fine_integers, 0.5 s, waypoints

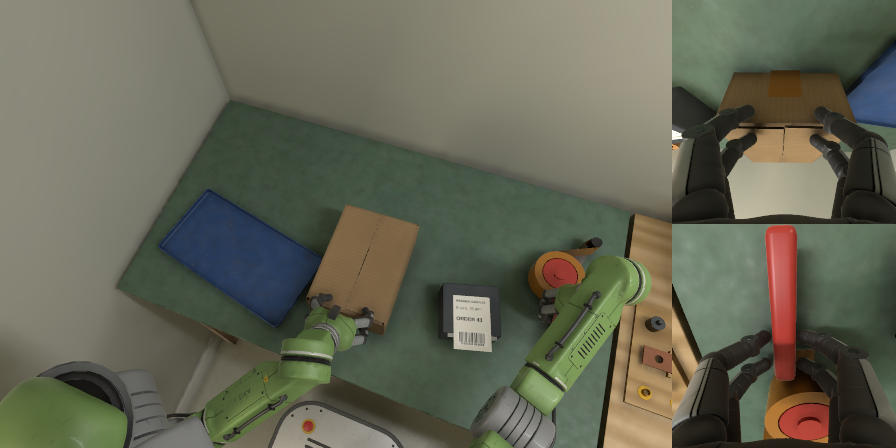R 565 -380 888, 0 0 -100, 3 100 0, 29, tips 18 -22 147, 18 23 146, -18 23 146, -18 -24 146. L 386 56 969, 55 0 -84, -1 100 0, 66, tips 19 41 147, 18 -41 147, -18 -41 147, -18 40 147. Base. Camera 183 -72 1901, 38 21 -90, 37 -93 -6
56462,-37979,88755,404,31370,-28,2857,1836,-2185,14676,1842,2272,14640,-1842,2278,14639,-1842,-2376,14622,38594,5575,96926,-68,25628,25,6603,1869,4116,14679,1842,-4086,14668,-1842,-4086,14654,-1842,4024,14662,0,0,0

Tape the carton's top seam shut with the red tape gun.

56546,-37986,88688,404,31383,-28,1640,1835,-1640,14685,1842,1911,14753,-1842,1987,14642,-1842,-1626,14621,38619,5669,96056,-36,25819,-22,6583,1869,4100,14679,1842,-4144,14672,-1842,-4925,14730,-1842,4326,14761,-34,22,3
